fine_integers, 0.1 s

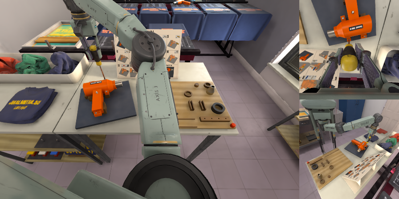R 644 462 238, -1 0 -100, -38 93 0, 30. Base. Head 20 50. Camera 228 26 536, 60 22 -77, 34 -94 0
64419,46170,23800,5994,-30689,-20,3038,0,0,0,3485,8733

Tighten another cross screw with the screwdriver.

64350,46358,23500,438,-31270,-60,2152,-8,-13,-1,3493,8729
